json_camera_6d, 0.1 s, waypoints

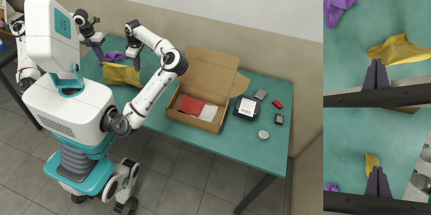R -131 -212 1213, -3 55 83, -33 78 -53, 2. L -331 -268 1257, 19 60 78, 92 16 -35, 2. Base. Camera 1018, 1 -63 -77
{"right": {"position": [-0.131, -0.212, 1.213], "rotation": [0.942, 0.293, -0.164, -0.335, 0.781, -0.527], "gripper": 0.002}, "left": {"position": [-0.331, -0.268, 1.257], "rotation": [0.330, -0.784, 0.526, 0.924, 0.155, -0.348], "gripper": 0.002}, "base": [0.000, 0.000, 0.000]}

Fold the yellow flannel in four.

{"right": {"position": [-0.140, -0.194, 1.205], "rotation": [0.942, 0.293, -0.166, -0.335, 0.770, -0.543], "gripper": 0.000}, "left": {"position": [-0.340, -0.251, 1.250], "rotation": [0.339, -0.763, 0.550, 0.923, 0.157, -0.350], "gripper": 0.000}, "base": [0.000, 0.000, 0.000]}
